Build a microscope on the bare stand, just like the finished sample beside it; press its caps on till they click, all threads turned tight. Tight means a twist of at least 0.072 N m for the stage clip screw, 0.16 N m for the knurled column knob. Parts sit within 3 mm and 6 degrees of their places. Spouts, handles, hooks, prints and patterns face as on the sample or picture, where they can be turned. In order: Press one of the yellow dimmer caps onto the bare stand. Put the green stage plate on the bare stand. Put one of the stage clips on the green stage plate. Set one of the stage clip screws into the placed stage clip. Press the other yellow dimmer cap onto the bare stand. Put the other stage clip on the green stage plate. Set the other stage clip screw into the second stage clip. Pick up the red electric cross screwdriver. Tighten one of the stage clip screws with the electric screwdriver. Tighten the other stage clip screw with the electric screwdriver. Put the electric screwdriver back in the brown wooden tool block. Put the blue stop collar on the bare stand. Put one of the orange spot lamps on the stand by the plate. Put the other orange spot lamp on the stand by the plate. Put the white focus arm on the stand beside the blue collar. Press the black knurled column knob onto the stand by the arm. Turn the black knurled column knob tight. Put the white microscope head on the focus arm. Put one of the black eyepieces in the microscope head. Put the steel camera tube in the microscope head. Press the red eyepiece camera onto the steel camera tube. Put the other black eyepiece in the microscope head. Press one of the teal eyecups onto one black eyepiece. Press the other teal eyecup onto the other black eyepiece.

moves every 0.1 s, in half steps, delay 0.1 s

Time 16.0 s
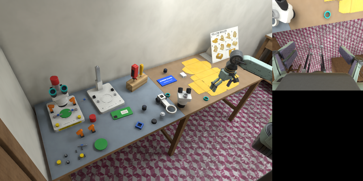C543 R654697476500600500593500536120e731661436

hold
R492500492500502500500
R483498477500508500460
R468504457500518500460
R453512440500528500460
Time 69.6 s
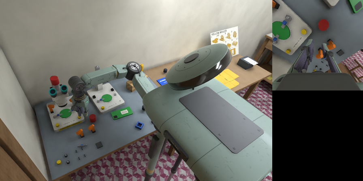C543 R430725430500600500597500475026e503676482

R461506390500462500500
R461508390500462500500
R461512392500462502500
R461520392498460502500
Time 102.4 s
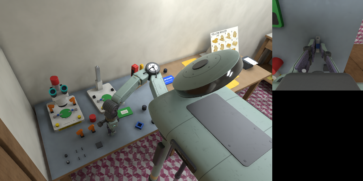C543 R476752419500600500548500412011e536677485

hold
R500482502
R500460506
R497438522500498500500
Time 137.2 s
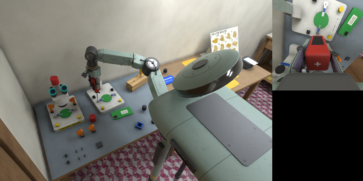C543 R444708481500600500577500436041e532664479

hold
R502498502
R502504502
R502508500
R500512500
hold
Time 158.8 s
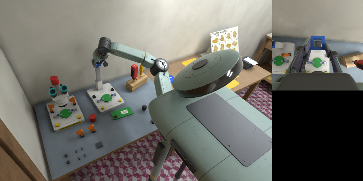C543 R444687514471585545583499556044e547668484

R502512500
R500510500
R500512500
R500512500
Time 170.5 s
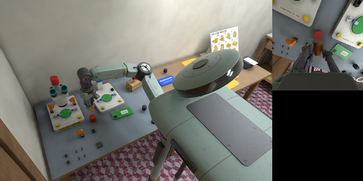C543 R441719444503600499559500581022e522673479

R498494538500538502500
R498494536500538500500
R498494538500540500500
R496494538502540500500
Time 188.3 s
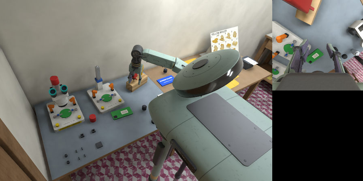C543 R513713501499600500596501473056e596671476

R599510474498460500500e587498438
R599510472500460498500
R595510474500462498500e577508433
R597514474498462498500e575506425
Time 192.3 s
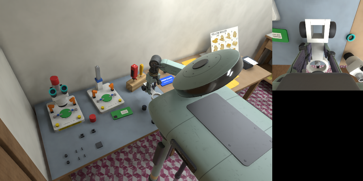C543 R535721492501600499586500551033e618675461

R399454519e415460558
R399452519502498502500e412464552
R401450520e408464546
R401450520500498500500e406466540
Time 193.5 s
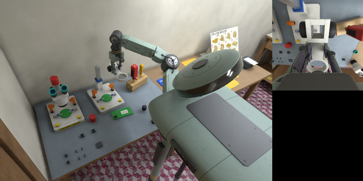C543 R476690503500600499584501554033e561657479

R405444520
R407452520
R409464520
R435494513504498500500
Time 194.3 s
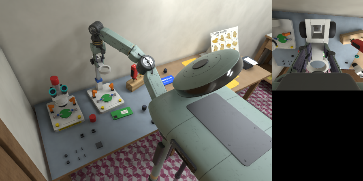C543 R449682508500600500583500555033e523655471

hold
hold
hold
R500502498
R500506498
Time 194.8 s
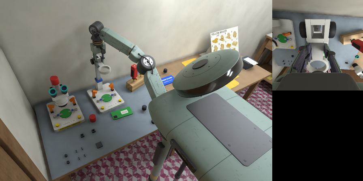C543 R449682508500600500583500556033e524655472

R500510498
R500510500
R500510500
R500510498
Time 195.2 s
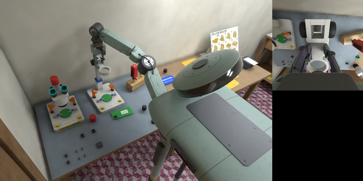C543 R449684508500600500583500556033e525656473

R500510498
R500510500
R500510500
R500508500
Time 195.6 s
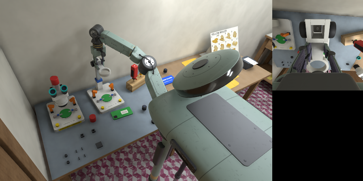C543 R449687508500600500583500555033e526657474

R500508500
R500508500
R500510500
R502510500
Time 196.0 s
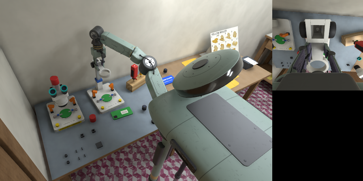C543 R449689508500600500583500556033e527659475

R502508498
hold
R500500500
hold
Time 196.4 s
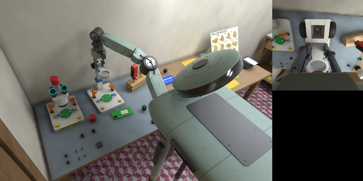C543 R449691508500600500583500556033e528659476

hold
R500516500
R500534500
R500550500
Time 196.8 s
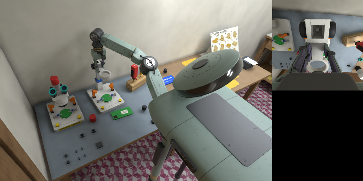C543 R449695508500600500583500556033e529661477

R500552500
R502554500
R502552500
R502554498
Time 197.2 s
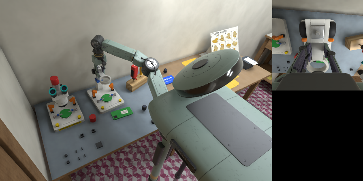C543 R449706508500600500583500556033e532666480

R500552500
R500542500
R500530500
R502514498
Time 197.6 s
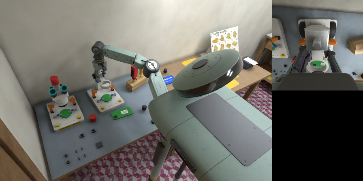C543 R449715508500600500583500556033e534669482

hold
hold
R500498500500500500500
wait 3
R500500500500500500513
hold
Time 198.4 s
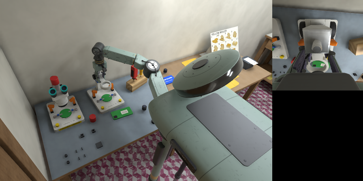C543 R449716508500600500583500556034e534670482

hold
hold
hold
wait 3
R500494500
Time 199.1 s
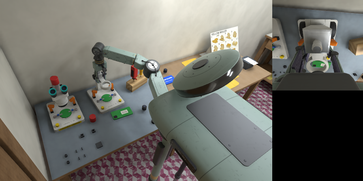C543 R449716508500600500583500556047e534670482

R500492500
R500492498
hold
R500500500
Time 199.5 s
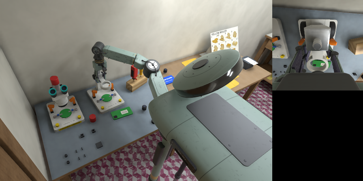C543 R449715508500600500583500556047e534670482

hold
R500492500
R502478500
R502460500
R500446500500500500509
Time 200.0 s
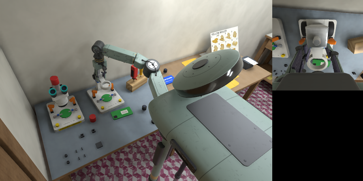C543 R449711508500600500583500556047e534668481

R515442489500504500500
R537450472500508500500
R562466459500512500500
R576488449500514498500
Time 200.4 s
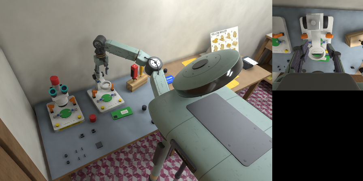C543 R456700503499600500586500551056e541662481

R585508444498514498500
R589520442498514500500
R589526444498514500500
R589530444498514498500
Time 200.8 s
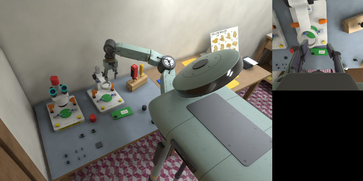C543 R471703493499600501590500544056e556660481

R580536450498514498500e589500488
R576540457498514500500
R561536469496510500500
R545530482496506500500
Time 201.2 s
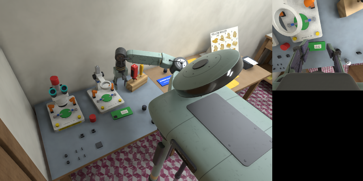C543 R488710484500600501594500535056e575660479

R524520493
hold
hold
hold
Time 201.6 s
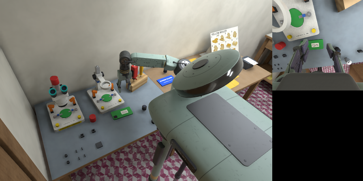C543 R492713482500600500594501533056e582663479

hold
R500502500
R500504500
R500504500
hold
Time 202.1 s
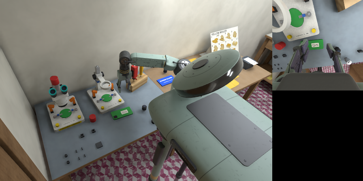C543 R492714482500600499594500533056e582663479

hold
B499500500
B492497500
B479493500
B464488500
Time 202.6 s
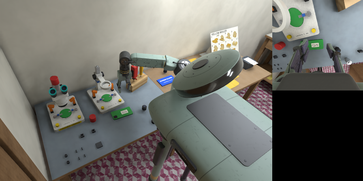C543 R493714482500600499594500533056e583663478

R502496496502500500500 B451484500
R502498496 B445481500
B444481500
B448482500
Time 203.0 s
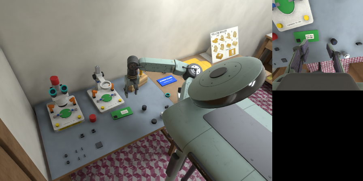C543 R507714469500600500594500533056e597663465

B458486500
B471490500
B488496500
hold
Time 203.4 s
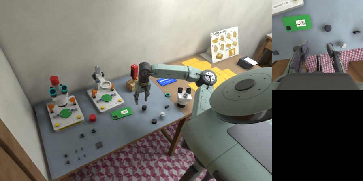C543 R523713455500600500594500533056e613663452

hold
R514508495500506500500 B499500500
R533518485500514500500
R553538476500524500500
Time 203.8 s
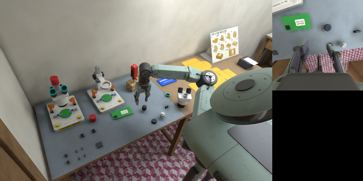C543 R524715455500600500595500531056e615663451

R567554473500532500500
R575566471498538500500
R575568469498540500500
R563574473498538498500
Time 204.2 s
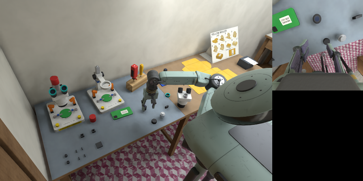C543 R536725450500600500599500511056e627665447

R549576478498534498500
R531566487500524500500
R514546495500514500500
R504526498
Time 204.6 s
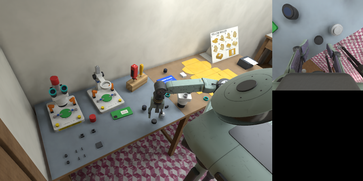C543 R547740445500600500599500487056e637670443

hold
R500500500500500500500
R500498500
R500502500
R500512500
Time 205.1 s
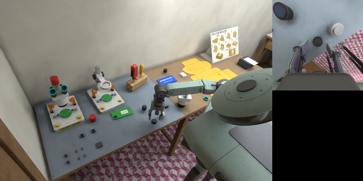C543 R547743445500600499599500484056e637671443

R500526500
R500532500
R500534500500500500460
R500528500500500500460
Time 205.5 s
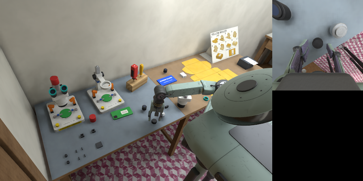C543 R547747445500600499599500484056e637673444

R500522500500500500460
R500512500502500500460
R500504500500500500460
R500502500500500500500
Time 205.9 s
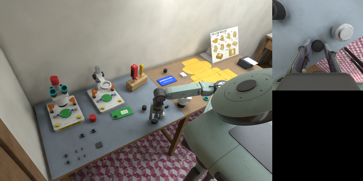C543 R547752445500600500599500485037e636675445

hold
hold
R498484500500498500500
R494464502500494500500
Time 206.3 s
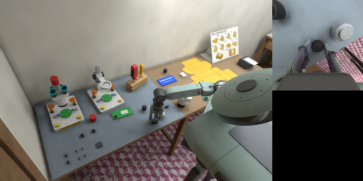C543 R547752445500600500599500485036e636675445

R482438507500484500500
R465422514500474500500
R449416522500466500500
R441420525500464500500
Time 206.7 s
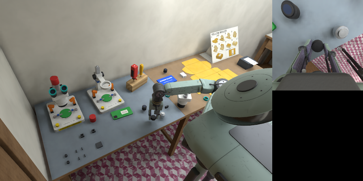C543 R542738447500600500600500498036e631669446

R433420527500464500500
R431422529500464500500e429474523
R429424529500464500500e427474521
R431426527500464500500
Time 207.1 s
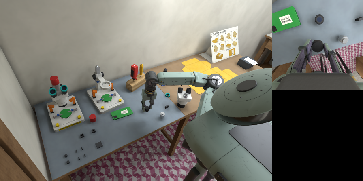C543 R530723452500600499598500521036e620666450

R435430525500466500500
R441434521500470500500
R455448516502480500500
R469464511502490500500
